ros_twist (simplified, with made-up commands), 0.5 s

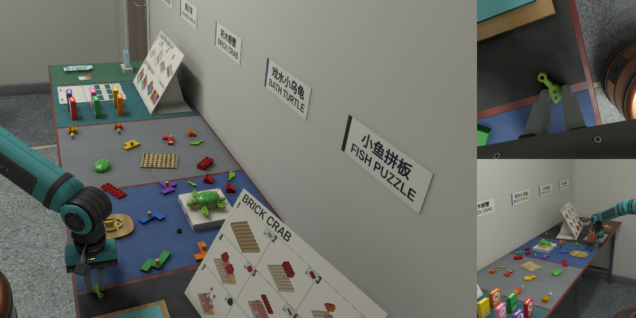R 475 -498 14, -1 0 -100, -97 25 0, 16. Camera 309 -1294 826, 49 71 -50, 84 -53 8

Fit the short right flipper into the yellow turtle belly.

twist: {linear: {x: 0.003, y: 0.003, z: 0.037}, angular: {x: 0.00, y: 0.00, z: -0.01}}
gripper: {position: 0.009}
